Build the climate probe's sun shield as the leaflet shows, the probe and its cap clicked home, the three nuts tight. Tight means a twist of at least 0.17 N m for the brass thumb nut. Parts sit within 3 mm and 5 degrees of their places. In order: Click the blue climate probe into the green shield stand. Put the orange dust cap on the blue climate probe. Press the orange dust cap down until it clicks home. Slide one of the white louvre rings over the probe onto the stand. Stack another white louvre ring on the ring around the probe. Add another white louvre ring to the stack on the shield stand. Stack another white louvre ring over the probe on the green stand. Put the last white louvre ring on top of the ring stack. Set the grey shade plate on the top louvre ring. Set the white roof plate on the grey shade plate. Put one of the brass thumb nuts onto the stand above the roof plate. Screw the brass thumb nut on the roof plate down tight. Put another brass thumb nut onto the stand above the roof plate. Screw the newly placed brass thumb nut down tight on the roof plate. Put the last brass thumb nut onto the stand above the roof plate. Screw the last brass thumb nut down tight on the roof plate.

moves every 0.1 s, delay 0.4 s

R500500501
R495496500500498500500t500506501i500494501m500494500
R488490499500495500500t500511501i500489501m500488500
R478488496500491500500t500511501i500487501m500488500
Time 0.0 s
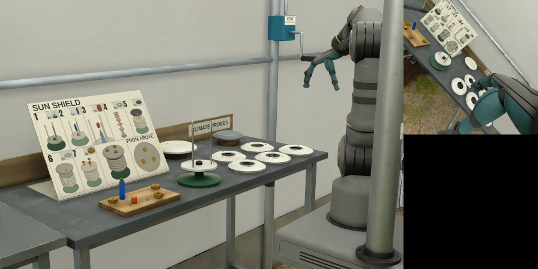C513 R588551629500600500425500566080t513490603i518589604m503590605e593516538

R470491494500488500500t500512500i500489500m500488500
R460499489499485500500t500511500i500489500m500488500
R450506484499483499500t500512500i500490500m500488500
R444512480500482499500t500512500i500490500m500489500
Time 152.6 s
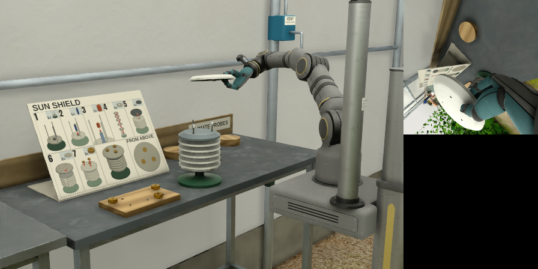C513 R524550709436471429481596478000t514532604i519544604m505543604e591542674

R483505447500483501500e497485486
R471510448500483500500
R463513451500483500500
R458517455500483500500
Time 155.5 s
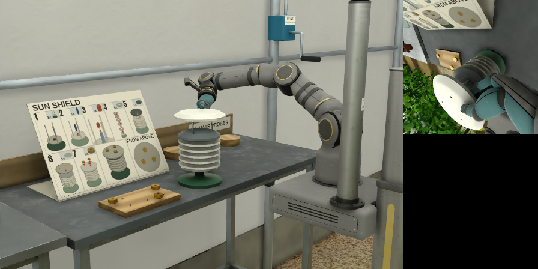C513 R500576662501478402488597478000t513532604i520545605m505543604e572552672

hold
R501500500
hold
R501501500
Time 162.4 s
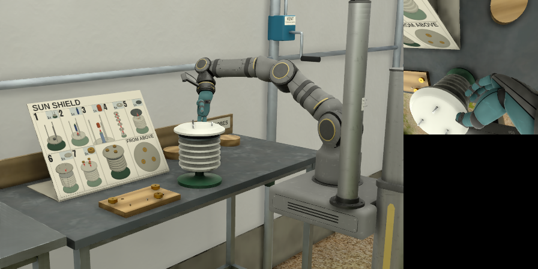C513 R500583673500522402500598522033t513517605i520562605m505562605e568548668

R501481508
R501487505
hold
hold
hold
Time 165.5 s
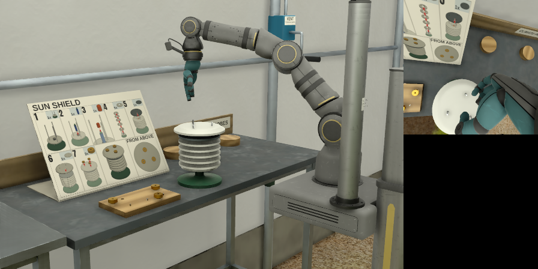C513 R489562649505577437495563577021t513516590i514562591m505537561e564531642

R480524444516491503500
R482530447515491503500
R484537451514489504500i500501500
R487542455513487504500e491509481
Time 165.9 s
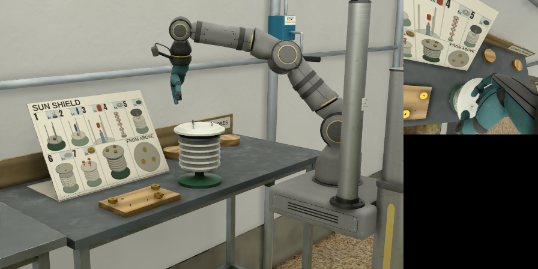C513 R480566628507590458486543589020t513516590i514562591m505537562e559531630

R490548461511485504500
R492550467510483504500
R495550475509481505500
R497547481508480505500
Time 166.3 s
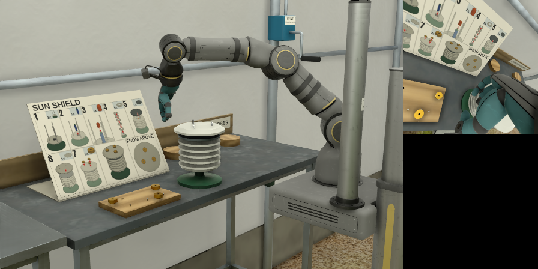C513 R474579609507597477473524593021t513516590i514563591m505537562e555534620

R499543488506479505500
R500538491505479504500
R500533495504479504500
R501529497503479503500
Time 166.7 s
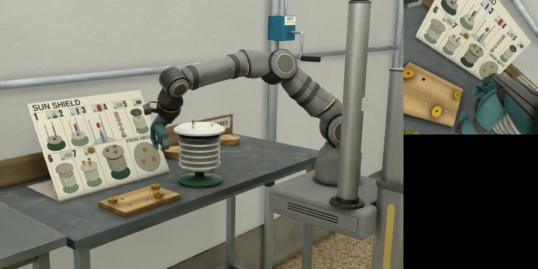C513 R472598599506599491451511586022t513516590i514563591m505537562e554536617

R501524499502479503500
R501520500502480502500
R501515500501484502500
R501510500500489501500
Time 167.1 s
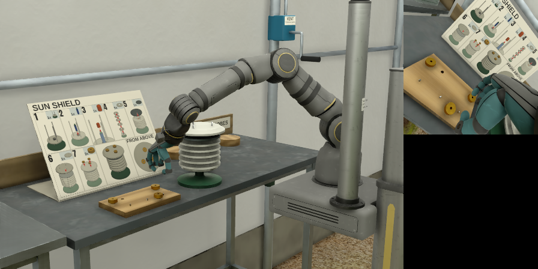C513 R471611596503600498429503570022t513516590i514563591m505537562e555535617

R500505500500494501500
hold
hold
hold
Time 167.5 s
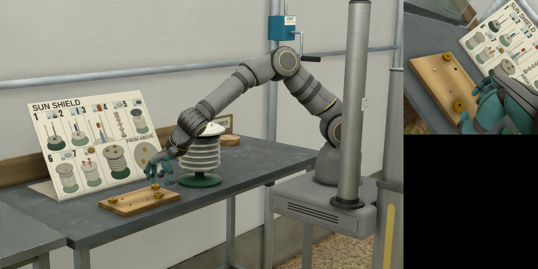C513 R471617596501600500416501554022t513516590i514563591m505537562e556534618

R501499501
hold
R500502502
R497507504
R496512505
R497513505
R500513503
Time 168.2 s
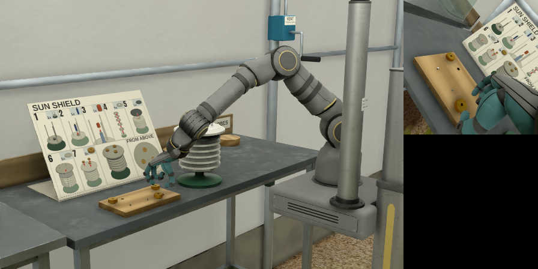C513 R471618596500600500415500552022t513516590i514563591m505537562e556534619

R501513501
R501510501
R500505501
R500501501
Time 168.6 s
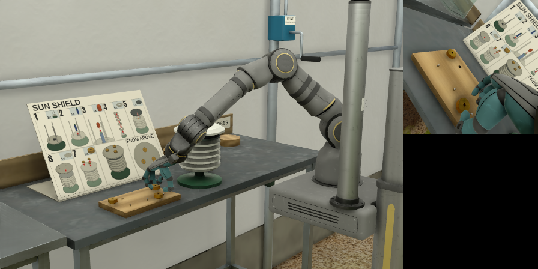C513 R470623597500600500415500552022t513516590i514563591m505537562e554536618

hold
hold
hold
hold
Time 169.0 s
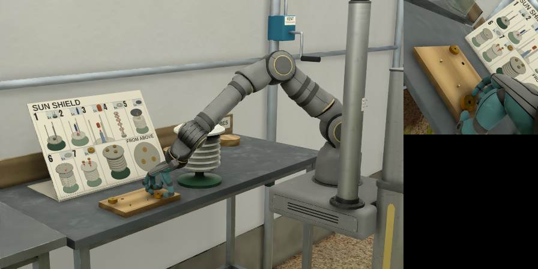C513 R470625597500600500415500552022t513516590i514563591m505537562e553537618

hold
R501499502
hold
hold
R500499501
Re498501504
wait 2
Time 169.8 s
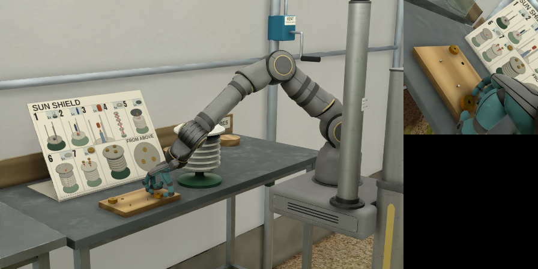C513 R470625598500600500415500552022t513516590i514563591m505537562e553537618

R500499500
hold
Rt501505500i501495500
hold
Ri500495500
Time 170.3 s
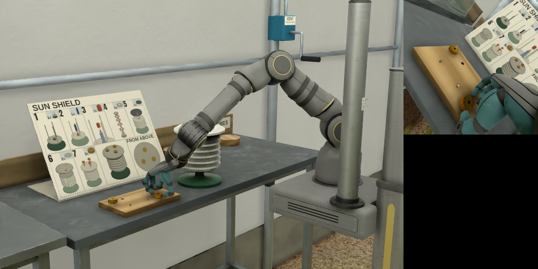C513 R470625598500600500415500552022t513516590i514563591m505537562e553537619

Ri500495500
Ri500495500
Rt500502500i501495500
Rt500499500i500499500
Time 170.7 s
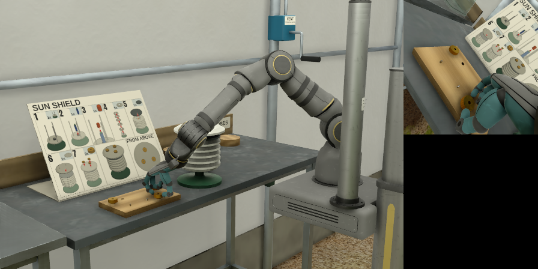C513 R470625597500600500415500552014t514520590i514558591m505537562e553537619

Rt500501500i501498499
Rt500504499i501496498m500500497
Rt500506498i501494497
R500495501
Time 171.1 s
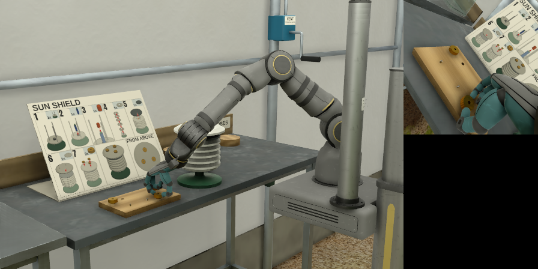C513 R470625597500600500415500552013t514520590i515555592m505537562e553537619

R500487501t501507498i501493498m500500497
R501475500500498501500
R503465498500494501500m500500497
R507455495501489502500m500500497
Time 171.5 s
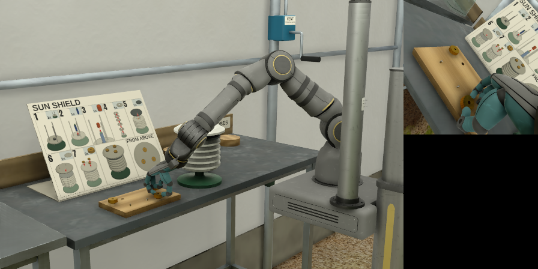C513 R470624597500600500415500552011t514522590i515554591m505537559e553537619

R513447491501484503500
R520443488501481503500
R526443488501480503500m500501498
R529444494501479502500
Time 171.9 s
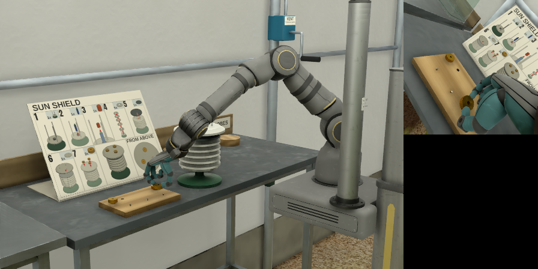C513 R472611596498600501410498544011t514522591i515554592m505537555e558532620

R531446503500479502500
R529448516500479501500
R526452526500479501500
R521456534500478501500
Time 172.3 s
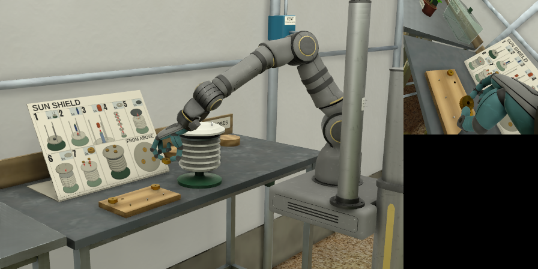C513 R479593592494600501403494523011t514522591i515554592m505538553e574521623

R516460540500478501500
R512463543499478500500
R509467546499477500500
R507472547500477500500
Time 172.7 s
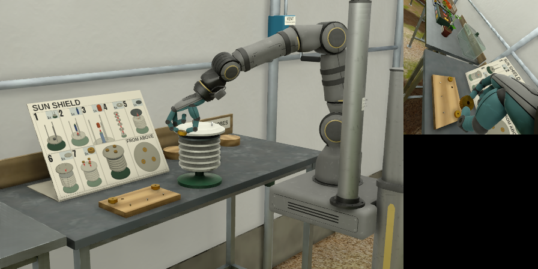C513 R490574601492600500401492493011t514522591i515554592m505538553e594516620

R505476547500477500500
R504481547500478499500
R502486548501478499500
R501491547501478498500
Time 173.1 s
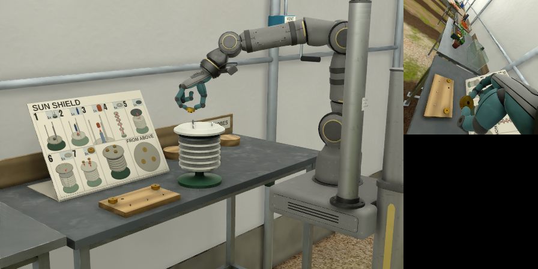C513 R493563615493600497405492469011t514522591i515554592m505538553e598515619

R500496546501478498500
R500502543501479498500
R500508539501480499500
R500514534501481499500
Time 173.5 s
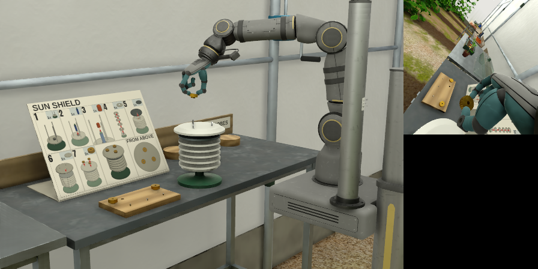C513 R494557632494600496418493444011t514522591i515554592m505538553e591516627

R499519529501481499500
R499524524502482499500
R499528519502481499500
R499530513502481499500
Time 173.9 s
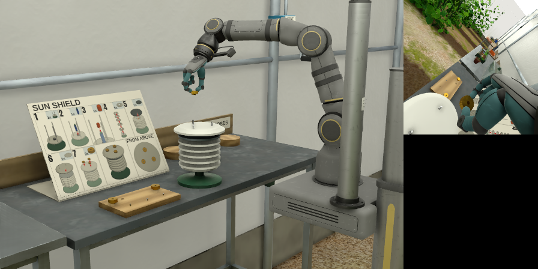C513 R494560648498600496437496422011t514522591i515554592m505538553e581521638

R499531509502480499500
R500528505502483499500
R500522503501487500500
R500513501501492500500
